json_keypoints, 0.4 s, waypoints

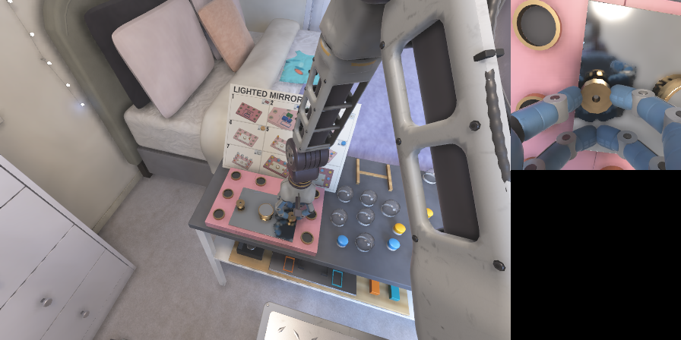R 625 203 53, 0 0 -100, -17 99 0, 20, tips 18 -17 146, 18 19 146, -18 6 142, -18 -5 142. Base. Camera 247 211 672, 62 18 -76, 28 -96 0
{"arm": {"points": [624.8, 202.7, 173.0, 628.5, 182.9, 53.0, 621.8, 222.5, 53.0], "thumb": [18.3, -17.5, 146.1], "index": [18.4, 18.7, 146.5], "middle": [-18.4, 6.1, 141.9], "ring": [-18.4, -5.3, 142.2]}, "base": [0.0, 0.0, 0.000]}

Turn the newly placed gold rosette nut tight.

{"arm": {"points": [620.0, 186.5, 172.9, 611.5, 177.1, 52.9, 628.9, 195.6, 52.9], "thumb": [18.4, -2.8, 140.2], "index": [18.4, -5.3, 136.5], "middle": [-18.4, -3.6, 137.3], "ring": [-18.4, 4.4, 137.5]}, "base": [0.0, -0.2, 0.000]}
